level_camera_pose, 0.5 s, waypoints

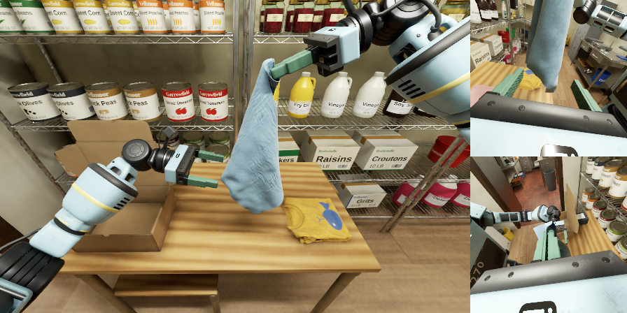R 81 72 380, -91 42 -2, -2 0 100, 2. L -50 319 379, 98 17 -8, -8 0 -100, 95. Base. Head 0 36. Camera 1451, 0 59 81, 100 0 0
R520518345409542498498500600002 L487580345598517492492500400095 B500500500 E500500

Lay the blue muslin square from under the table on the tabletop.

R520518345409542496495500600001 L488580345598518490490500400095
